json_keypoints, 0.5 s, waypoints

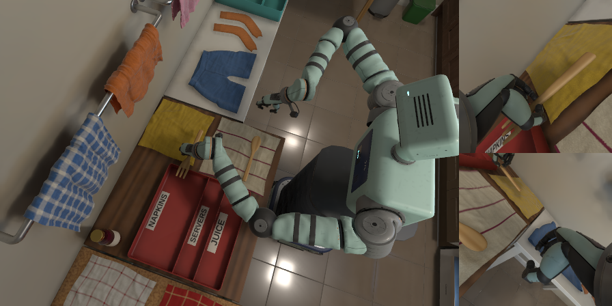R 460 -183 107, 0 0 -100, 100 0 0, 15, tips 14 20 90, 14 59 92, 5 36 62. L 694 100 61, 0 1 -100, -100 0 0, 4, tips 15 -26 91, 15 -49 91, 5 -37 54. Base. Camera 501 429 1024, 4 -38 -92, -95 -31 8
{"right": {"points": [460.3, -182.8, 226.7, 442.6, -182.8, 106.7, 477.6, -182.7, 106.6], "thumb": [14.4, 20.1, 90.4], "index": [14.3, 59.0, 91.7], "middle": [5.0, 36.4, 62.4]}, "left": {"points": [694.2, 99.4, 180.6, 681.8, 100.4, 60.6, 706.0, 100.3, 60.5], "thumb": [14.6, -26.1, 90.7], "index": [15.3, -48.7, 91.3], "middle": [5.5, -37.1, 54.3]}, "base": [0.0, 0.0, 0.000]}

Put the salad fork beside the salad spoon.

{"right": {"points": [459.8, -182.5, 227.1, 441.9, -182.5, 107.1, 477.4, -182.4, 107.0], "thumb": [14.3, 20.1, 90.3], "index": [14.3, 59.0, 91.6], "middle": [5.0, 36.4, 62.5]}, "left": {"points": [516.1, 20.6, 174.1, 506.4, 20.7, 54.1, 526.4, 21.3, 54.2], "thumb": [14.5, -29.4, 89.2], "index": [16.2, -45.1, 90.2], "middle": [5.4, -37.1, 54.2]}, "base": [0.1, 0.1, 0.000]}
